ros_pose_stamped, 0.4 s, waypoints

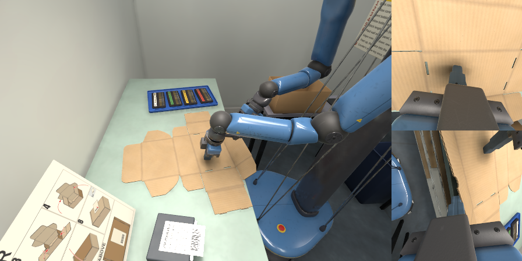R 383 -72 46, 50 22 -84, 86 3 52, 0. L 536 52 16, 12 -18 -98, 0 -98 18, 0. Base. Camera 628 596 635, -6 -75 -65, -100 6 2
right_pose: {position: {x: 0.3828, y: -0.0715, z: 0.0464}, orientation: {x: 0.644, y: 0.710, z: 0.261, w: 0.114}}
right_gripper: {position: 0.0000}
left_pose: {position: {x: 0.5358, y: 0.0524, z: 0.0164}, orientation: {x: 0.994, y: 0.006, z: 0.062, w: 0.090}}
left_gripper: {position: 0.0000}
base: {forward: 0.0000, left: 0.0000, turn_left: 0.000}

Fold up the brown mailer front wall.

right_pose: {position: {x: 0.4346, y: -0.0638, z: 0.0706}, orientation: {x: 0.650, y: 0.716, z: 0.238, w: 0.097}}
left_pose: {position: {x: 0.5297, y: 0.0532, z: 0.0053}, orientation: {x: 0.995, y: 0.006, z: 0.053, w: 0.088}}
